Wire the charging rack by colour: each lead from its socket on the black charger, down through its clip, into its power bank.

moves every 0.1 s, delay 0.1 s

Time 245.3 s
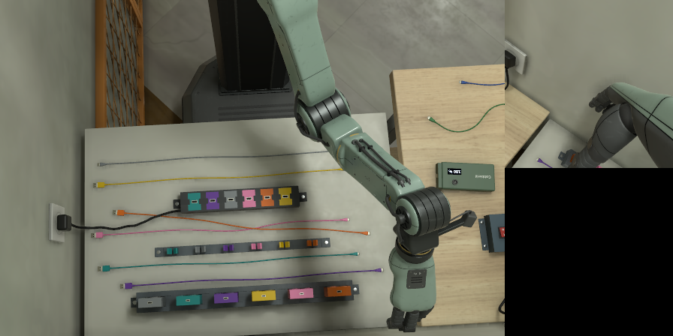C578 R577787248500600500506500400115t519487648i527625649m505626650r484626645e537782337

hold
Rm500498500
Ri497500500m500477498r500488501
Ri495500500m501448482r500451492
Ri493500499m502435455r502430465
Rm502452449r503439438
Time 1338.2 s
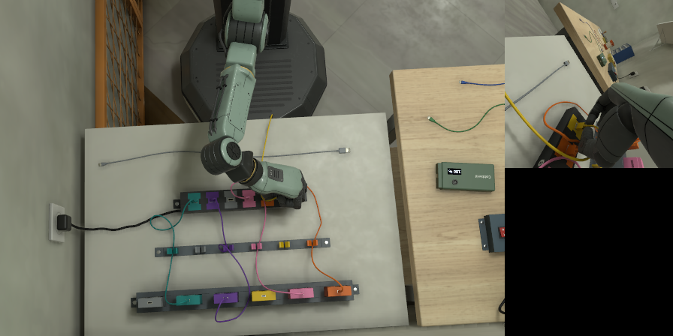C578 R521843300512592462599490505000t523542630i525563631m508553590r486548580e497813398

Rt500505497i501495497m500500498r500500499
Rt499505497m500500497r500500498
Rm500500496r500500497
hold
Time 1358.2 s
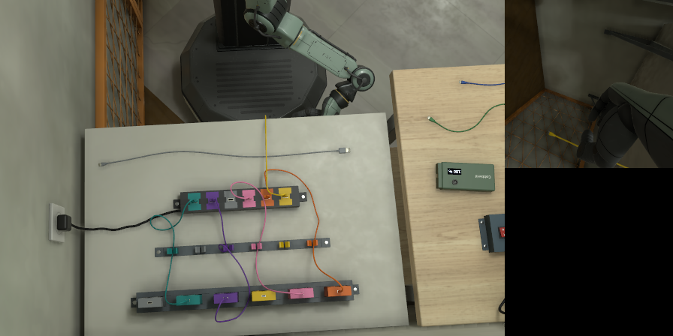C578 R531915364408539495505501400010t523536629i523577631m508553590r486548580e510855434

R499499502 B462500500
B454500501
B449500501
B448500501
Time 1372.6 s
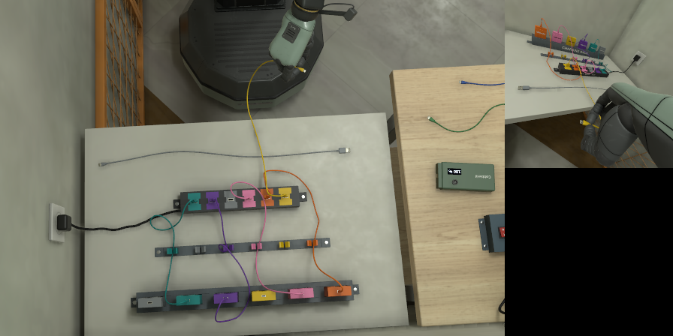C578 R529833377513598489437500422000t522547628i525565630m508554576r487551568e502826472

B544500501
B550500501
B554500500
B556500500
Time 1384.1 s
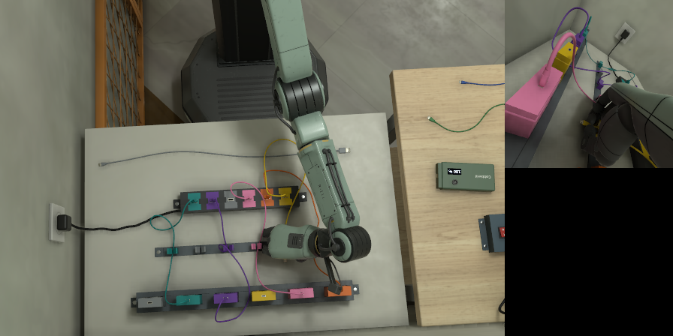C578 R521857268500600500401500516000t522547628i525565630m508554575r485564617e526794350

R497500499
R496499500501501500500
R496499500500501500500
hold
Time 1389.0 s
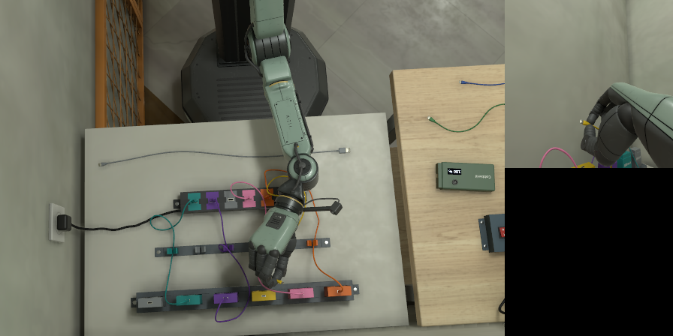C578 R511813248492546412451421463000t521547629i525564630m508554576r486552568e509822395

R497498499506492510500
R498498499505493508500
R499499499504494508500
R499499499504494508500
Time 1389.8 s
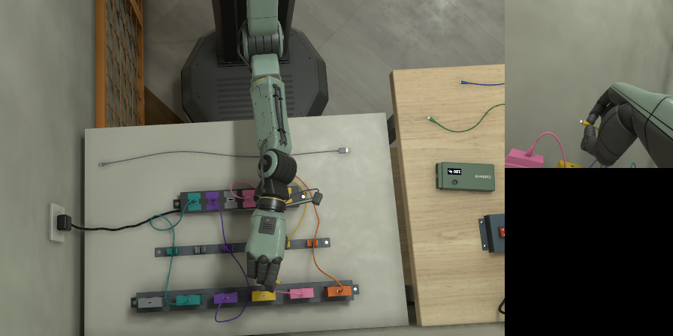C578 R510813247496557418483418445000t521547629i525564630m508554576r486552568e506823395

R500500499502493508500
R500500498501494508500
R500500498501494508500
R500501499502493509500
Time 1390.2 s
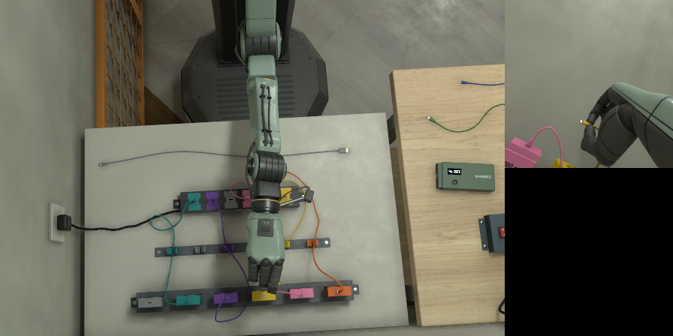C578 R510813246497558419501419442000t521547629i525564630m508554576r486552568e505822394

R500500499501493509500
R500500499499493509500
R500501499498493509500
R499500499498494509500
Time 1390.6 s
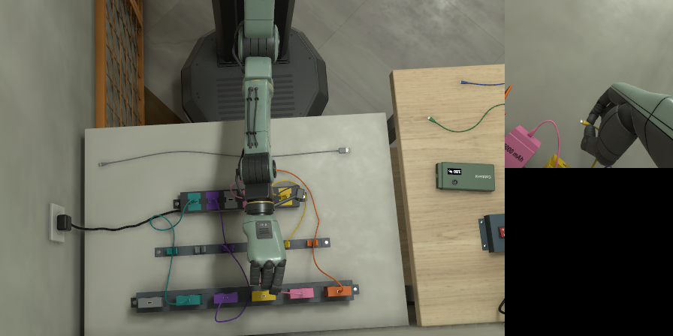C578 R510813246497558419516420442000t521547629i525564630m508554576r486552568e504822393

R499500499499494508500
R500500499499493509500
R499500499497492510500
R498501498496492511500
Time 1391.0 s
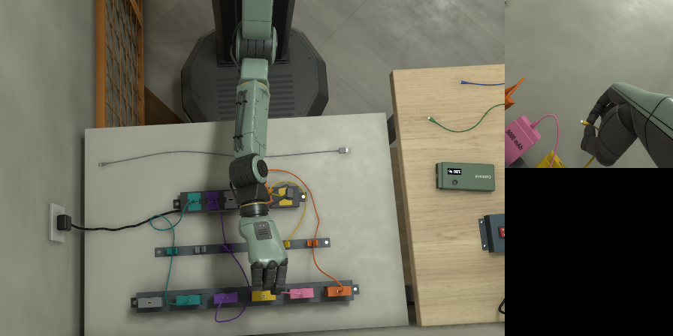C578 R510813245498556417533422447000t521547629i525564630m508554576r486552568e502822392

R498500498496492511500
R498500498497492511500
R498500498496491514500
R498500497494488517500
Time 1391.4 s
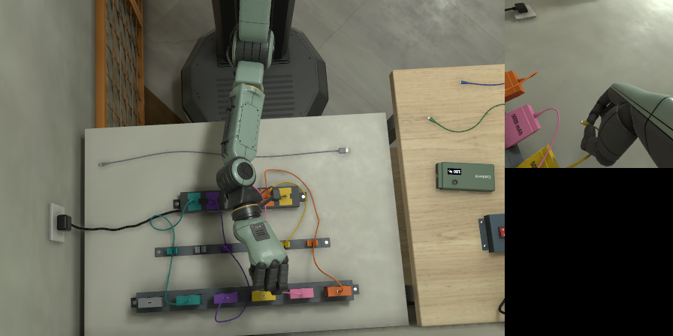C578 R509813244499549413555428458000t521547629i525564630m508554576r486552568e500821389

R498501497494486519500
R498501496493485523500
R499503496493484525500
R499505495492484526500
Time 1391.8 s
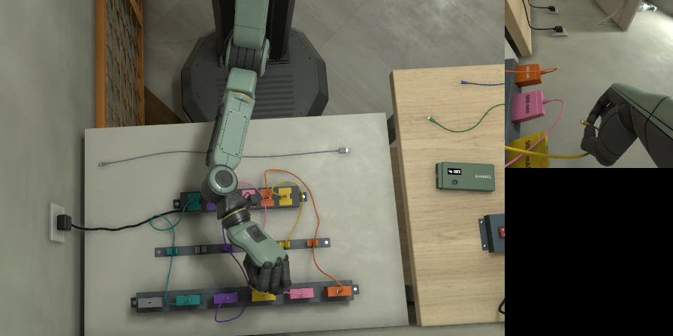C578 R509813243503541409581445478000t521547629i525565630m508554576r486552568e496818381

R497507494491485526500
R497507495491488523500
R497506496492491518500
R499504497496495510500
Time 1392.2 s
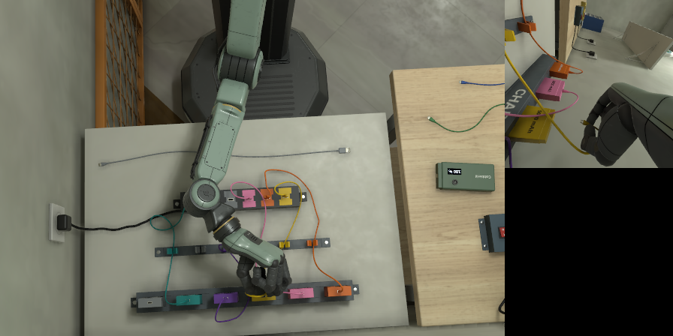C578 R508815240509529405598480503000t521547629i525565630m508554576r486552568e493814374

R500501499
hold
hold
R499506499497498499500
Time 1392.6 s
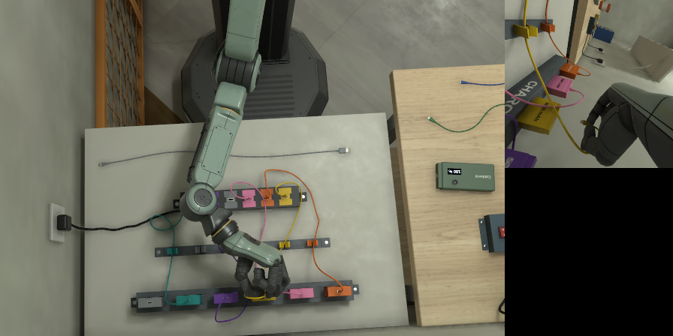C578 R508816240510529405598482505000t521547629i525565630m508554576r486552568e492813374

R497513497493496499500
R496518496491496499500
R497518496491496499500
R500515498
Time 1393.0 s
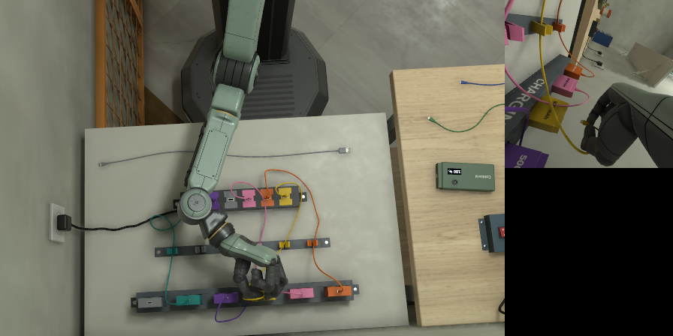C578 R507821239515519403598482512000t521547629i525565630m508554576r486552568e490812372

R502510499
R503506500
R502504500
hold
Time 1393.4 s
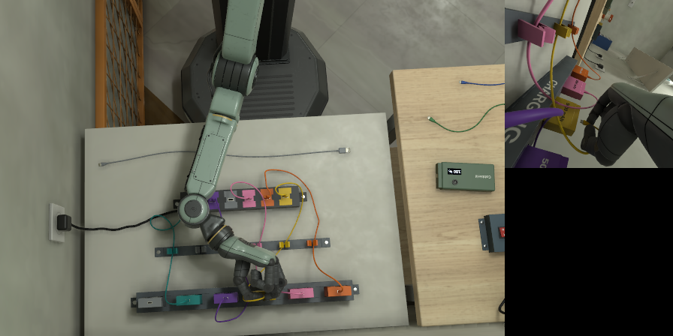C578 R508825238517516403597482514000t521547629i525565630m508554576r486552568e491812371

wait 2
R500500500
hold
R500501499
R500501499501500500500
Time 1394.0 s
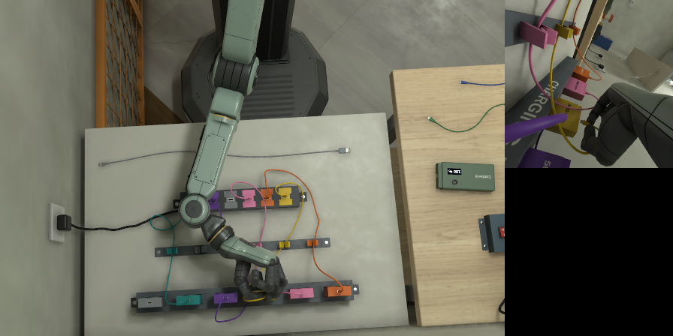C578 R508826238516516403597482513000t521547629i525565630m508554576r486552568e491812371

R500501499502500500500
R500501499
R500501499501500500500
hold
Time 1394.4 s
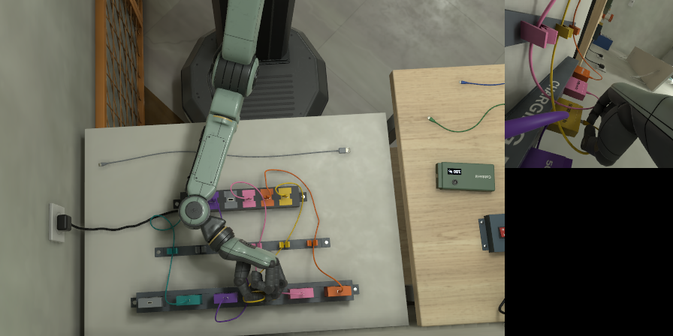C578 R508826238516518403597482513000t521547629i525565630m508554576r486552568e490811370

hold
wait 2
R500501501
hold
hold
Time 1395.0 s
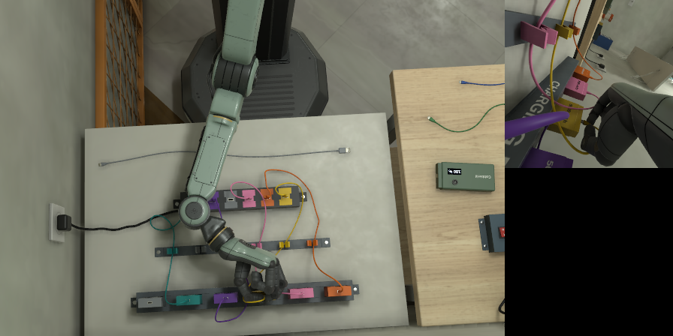C578 R508827238516518403597482513000t521547629i525565630m508554576r486552568e490812371

hold
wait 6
R500501500
hold
R500501500
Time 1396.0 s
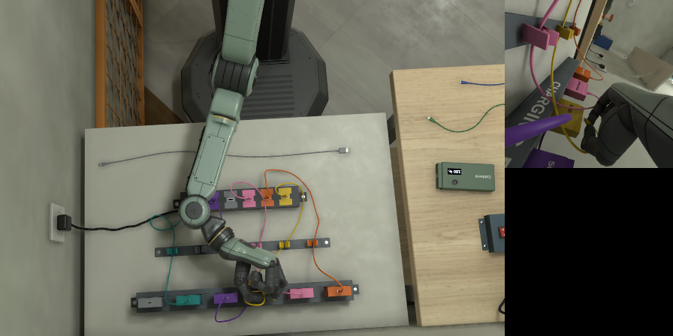C578 R508827238516518403597482513000t521547629i525565630m508554576r486552568e490812370

R500502500
hold
hold
R501500500
hold
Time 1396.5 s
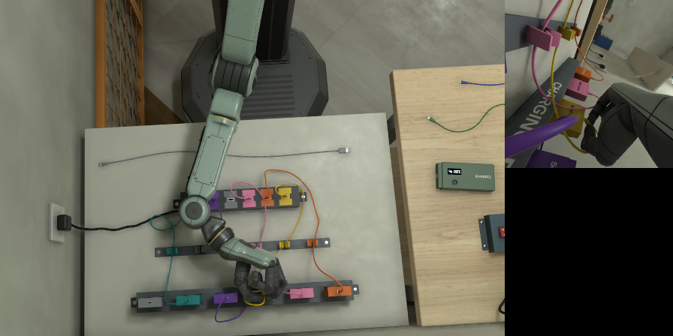C578 R508828238516518403597482513000t521547629i525565630m508554576r486552568e491812370

R500500500
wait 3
R500499500
hold
R500499498
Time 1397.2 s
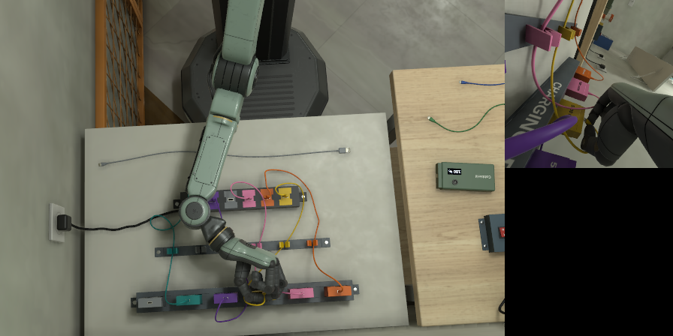C578 R508827238516518403597482513000t521547629i525565630m508554576r486552568e491812370

R500499496
R500499495
R500500495
R500500496
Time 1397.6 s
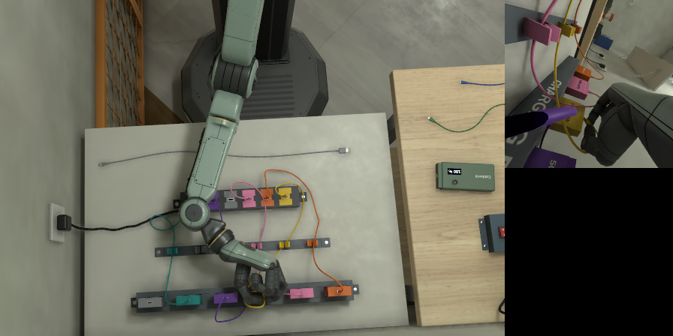C578 R508827236516518403597482513000t521547629i525565630m508554576r486552568e490810368

R500500498
hold
hold
hold
R501501500
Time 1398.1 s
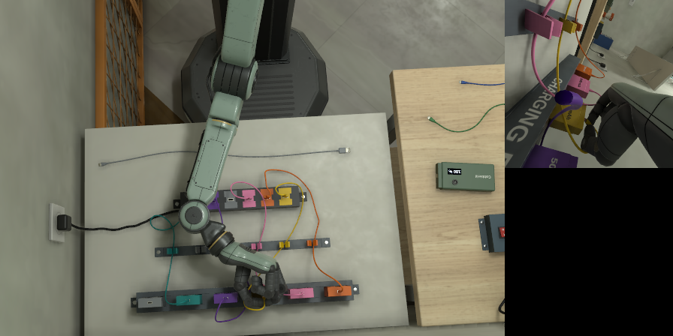C578 R508827235516518403597482513000t521547629i525565630m508554576r486552568e490810368

hold
hold
Rt502507496r500500499
Rt502505498i501495498
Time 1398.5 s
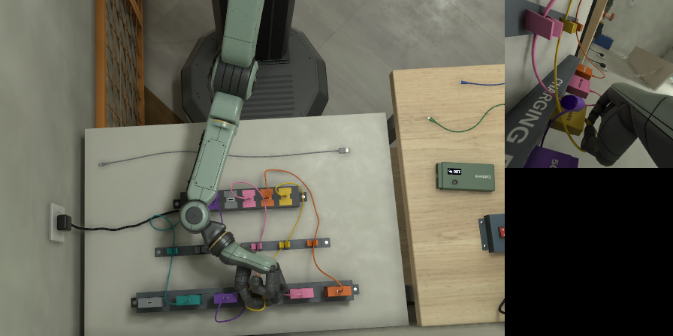C578 R508827235516518403597482513000t521547629i525564630m508554576r486552567e490810368

Rt502504498i501496498
Rt501504498r500500501
Rm500500501
R500500501
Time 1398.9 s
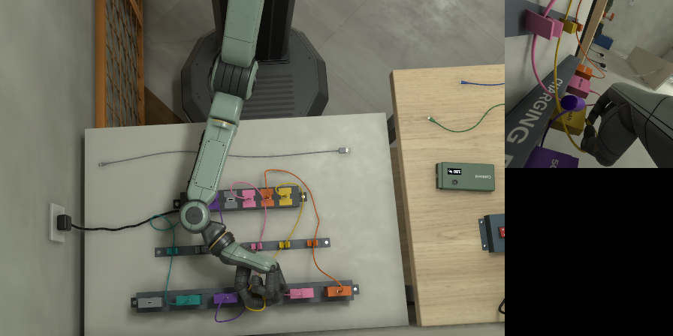C578 R508827235516518403597482513000t521546629i525565631m508554576r486552568e490810368

R500501501
R499502501
hold
hold
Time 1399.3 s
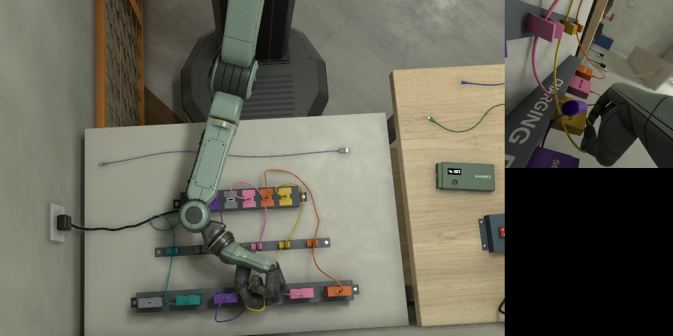C578 R508828235516518403597482513000t521546629i525565631m508554577r486552568e490810368

hold
R500500501
hold
R500500502
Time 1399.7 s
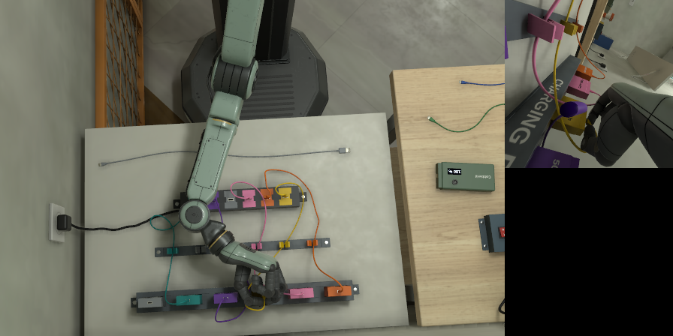C578 R508828236516518403597482513000t521546629i525565631m508554577r486552568e490810368

R500500502
R500500502
R500500502t502505497
Rt502506497i501494497m500500499
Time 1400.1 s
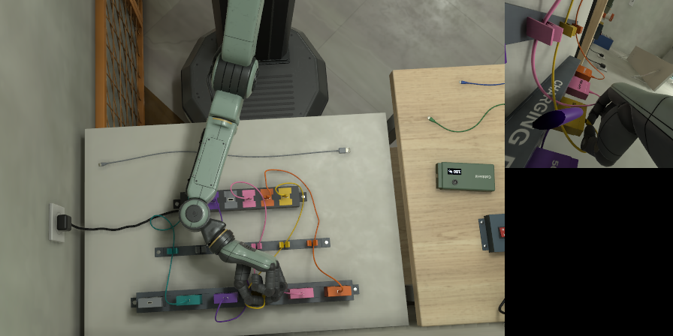C578 R508828236516518403597482513000t521546629i525565631m508554577r486552568e490811369

Rt502507497
Rt502508496i501493496r500500499
Rt502509496i501492496
Ri501491495
hold
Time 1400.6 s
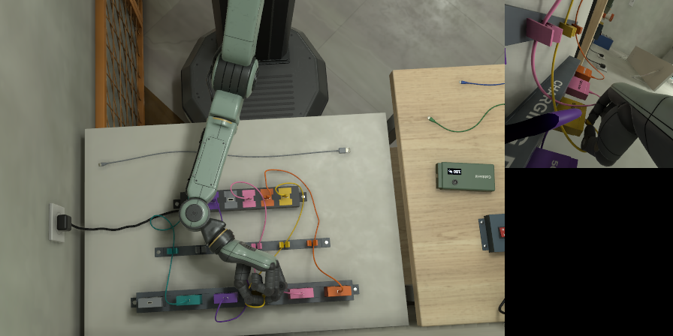C578 R508828236516518403597482513000t521547629i525565631m508554576r486552567e490811369

hold
R500500501501500500500
R500500502502500500500
R500500502502500500500
R500500502503500501500
